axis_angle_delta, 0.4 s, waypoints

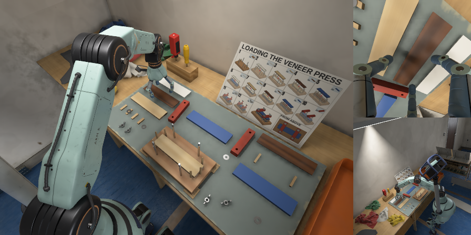R 537 273 78, -1 -1 -100, 100 -5 -1, 91, tips 0 -54 147, 46 26 146, -46 27 147. Base. Camera 91 -270 741, 43 43 -79, 64 -76 -7

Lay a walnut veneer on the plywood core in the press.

position: 2.2 3.0 -1.7; rotation: 0.65 -0.75 0.07 0.6; gripper: 9.0; thumb: 0.0 0.0 0.0; index: 0.0 0.0 0.0; middle: 0.0 0.0 0.0
base: 0.0 0.0 0.0
